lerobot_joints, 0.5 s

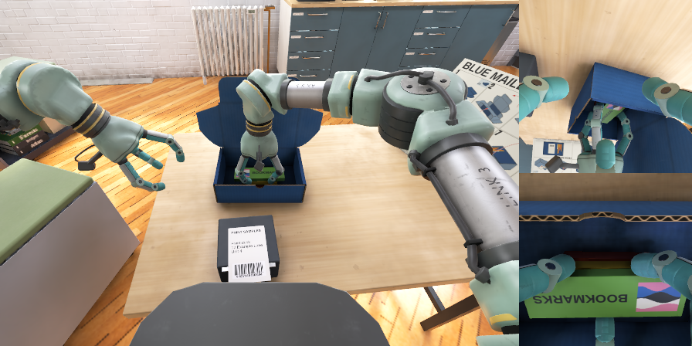R joints 99 6 -107 70 -104 93 154, 563 3 827, 0 0 -100, 49 87 0, 59, tips 0 -36 146, 30 14 145, -38 21 147. L joints 88 60 -77 108 -98 86 74, 491 217 919, 15 -51 -85, 64 70 -31, 68, tips 0 42 147, 37 -21 147, -36 -21 146. Torso joints 243. Base. Head 0 44. Camera 108 2 1282, 71 0 -70, 0 -100 0
{"right_j1.pos": 98.8, "right_j2.pos": 5.9, "right_j3.pos": -106.9, "right_j4.pos": 70.4, "right_j5.pos": -104.1, "right_j6.pos": 93.3, "right_j7.pos": 153.6, "right_grip.pos": 42, "right_thumb_x.pos": 0.0, "right_thumb_y.pos": -36.3, "right_thumb_z.pos": 145.7, "right_index_x.pos": 30.3, "right_index_y.pos": 14.5, "right_index_z.pos": 145.2, "right_middle_x.pos": -37.5, "right_middle_y.pos": 21.0, "right_middle_z.pos": 146.8, "left_j1.pos": 88.3, "left_j2.pos": 60.2, "left_j3.pos": -77.2, "left_j4.pos": 108.3, "left_j5.pos": -98.5, "left_j6.pos": 85.6, "left_j7.pos": 74.4, "left_grip.pos": 48, "left_thumb_x.pos": 0.0, "left_thumb_y.pos": 42.1, "left_thumb_z.pos": 146.8, "left_index_x.pos": 36.8, "left_index_y.pos": -20.8, "left_index_z.pos": 146.8, "left_middle_x.pos": -35.8, "left_middle_y.pos": -20.7, "left_middle_z.pos": 146.3, "t1.pos": 243.2, "forward.pos": 0.0, "left.pos": 0.0, "turn_left.pos": 0.0, "pan.pos": 0.1, "tilt.pos": 44.3}

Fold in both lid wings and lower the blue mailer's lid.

{"right_j1.pos": 98.8, "right_j2.pos": 5.9, "right_j3.pos": -106.9, "right_j4.pos": 70.4, "right_j5.pos": -104.1, "right_j6.pos": 93.3, "right_j7.pos": 153.5, "right_grip.pos": 49, "right_thumb_x.pos": 0.0, "right_thumb_y.pos": -42.7, "right_thumb_z.pos": 146.7, "right_index_x.pos": 37.5, "right_index_y.pos": 21.1, "right_index_z.pos": 146.5, "right_middle_x.pos": -37.6, "right_middle_y.pos": 22.2, "right_middle_z.pos": 146.8, "left_j1.pos": 88.3, "left_j2.pos": 60.2, "left_j3.pos": -77.2, "left_j4.pos": 108.3, "left_j5.pos": -98.5, "left_j6.pos": 85.6, "left_j7.pos": 74.4, "left_grip.pos": 48, "left_thumb_x.pos": 0.0, "left_thumb_y.pos": 41.9, "left_thumb_z.pos": 146.8, "left_index_x.pos": 36.9, "left_index_y.pos": -20.8, "left_index_z.pos": 146.2, "left_middle_x.pos": -35.7, "left_middle_y.pos": -20.4, "left_middle_z.pos": 146.2, "t1.pos": 243.2, "forward.pos": 0.0, "left.pos": 0.1, "turn_left.pos": 0.0, "pan.pos": -0.1, "tilt.pos": 44.2}
